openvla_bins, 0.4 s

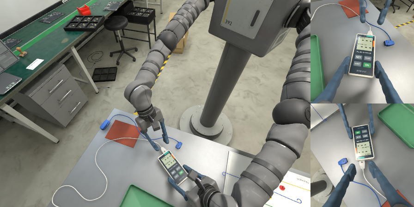R 24 172 651, 34 82 46, -81 50 -31, 36. L 98 291 611, -41 3 91, 81 -45 37, 65. Camera 696, -6 -59 -81

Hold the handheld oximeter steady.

132 137 137 128 128 128 74 128 128 128 128 128 128 113
